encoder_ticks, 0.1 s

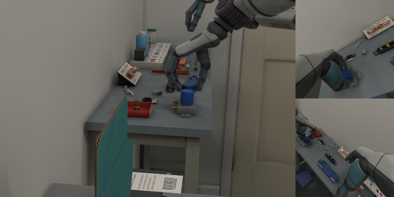R joints 112 69 -45 134 -105 98 -123, 593 -278 201, 0 0 -100, 100 0 0, 119, tips 21 -14 152, 30 130 154, 6 130 155. L joints 165 29 -132 114 74 -46 81, 752 35 70, 0 0 -100, -98 18 0, 39, tips 21 -28 153, 34 -87 154, 9 -88 155. Torso joints 283. Base. Camera 1140 1418 418, -18 -95 -27, -98 18 3
3323,2829,1537,3568,857,3168,647,119,21,-14,152,30,130,154,6,130,155,3928,2377,548,3344,2885,1521,2972,39,21,-28,153,34,-87,154,9,-88,155,283,0,0,2048

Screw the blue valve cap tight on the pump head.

3323,2829,1537,3567,857,3168,646,119,21,-14,152,30,130,154,6,130,155,3865,2358,639,3335,2872,1290,3197,39,21,-28,153,34,-87,154,9,-87,154,282,0,0,2048
